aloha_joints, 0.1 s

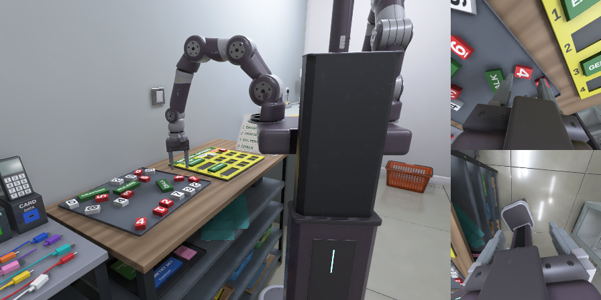R joints 10 -6 29 129 0 28 2, 292 -230 240, 0 0 -100, -21 -98 0, 94. L joints 74 35 38 87 0 20 -58, 162 551 72, 0 -1 -100, 29 -96 1, 53. Torso joints 824. Base. Camera -842 252 457, 95 9 -30, 9 -100 -2
[1.297, 0.608, 0.669, 1.524, 0.005, 0.347, -1.005, 0.56, 0.180, -0.100, 0.511, 2.248, 0.001, 0.482, 0.036, 1.00, 0.824, 0.000, 0.000, 0.000]

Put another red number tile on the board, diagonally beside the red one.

[1.306, 0.631, 0.670, 1.507, 0.014, 0.337, -1.049, 0.56, 0.181, -0.100, 0.512, 2.248, 0.000, 0.481, 0.035, 1.00, 0.824, 0.000, 0.000, 0.000]
